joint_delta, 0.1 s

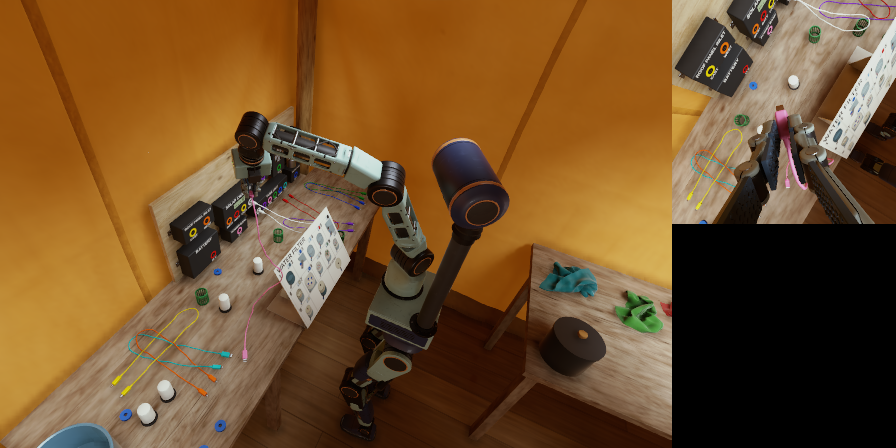R joints -56 23 -44 61 -4 91 61, 534 158 589, 27 -28 -92, -71 -70 0, 12. Torso joints 427. Base. Camera -7 881 1271, 25 -70 -67, -91 -41 9

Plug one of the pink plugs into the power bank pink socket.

R512469498579483429464488 B500500500
